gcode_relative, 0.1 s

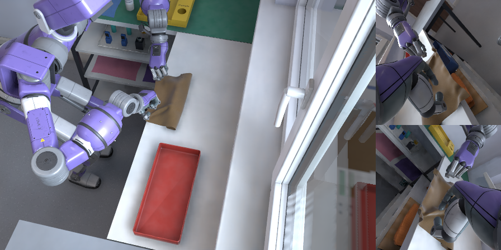R 443 -87 800, 30 3 -95, 6 100 5, 8, tips 17 31 107, 18 64 108, 7 43 74, -10 40 66. L 437 93 801, 30 -2 -95, 2 100 -2, 9, tips 18 -30 106, 18 -64 108, 6 -43 74, -10 -40 66. Camera 758 -858 1970, -12 53 -84, 97 23 1

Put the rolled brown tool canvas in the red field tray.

T1 G91 G1 X0.0 Y0.0 Z0.0 A0.0 B0.0 C0.0 S8.1
T2 G91 G1 X0.0 Y0.0 Z0.0 A0.0 B0.0 C0.0 S8.4
